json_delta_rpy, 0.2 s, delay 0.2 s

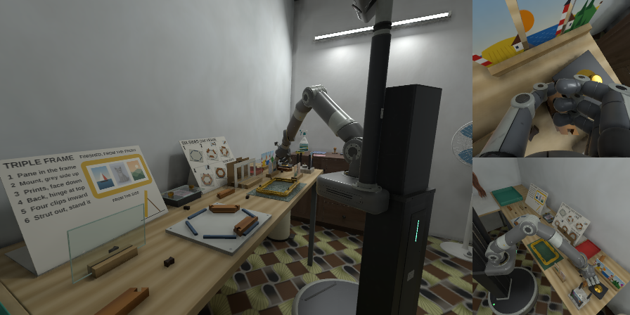R 804 -173 40, 53 -12 -84, -4 -99 12, 0, tips 0 1 176, 30 14 132, 0 14 133, -30 14 132. Base. Camera -488 917 361, 86 -48 -16, -49 -87 0

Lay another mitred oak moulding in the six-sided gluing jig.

{"arm": {"position": {"x": -3.4, "y": 3.0, "z": 0.0}, "rotation": {"roll": -0.1, "pitch": 0.0, "yaw": 3.1}}}
